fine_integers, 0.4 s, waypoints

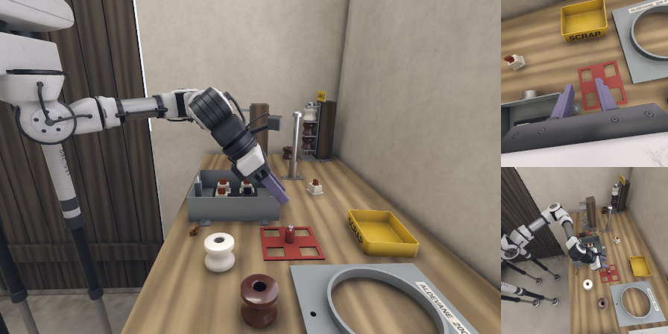R 784 -116 103, 63 2 -78, 2 -100 -1, 38. Base. Camera 706 -598 330, 2 94 -33, 100 -2 1
78351,-11634,10278,-29507,-185,-10430,3845,0,0,0

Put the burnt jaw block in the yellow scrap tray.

73766,-3751,11922,-29507,-181,-10437,4187,3,-1,0
